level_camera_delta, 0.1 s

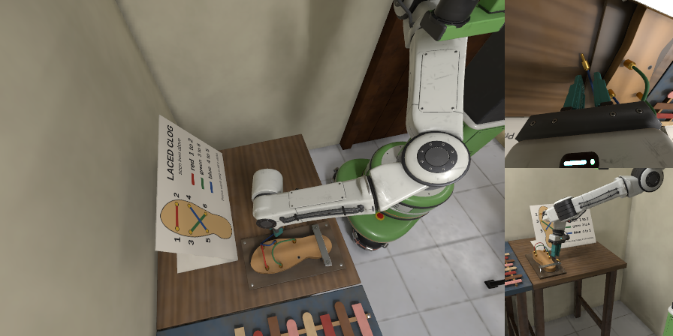R 17 751 241, 8 99 -15, 56 -17 -81, 20. Base. Camera 790, -6 85 53, 100 7 0

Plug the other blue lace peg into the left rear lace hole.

R499513497501505498500 B500500500
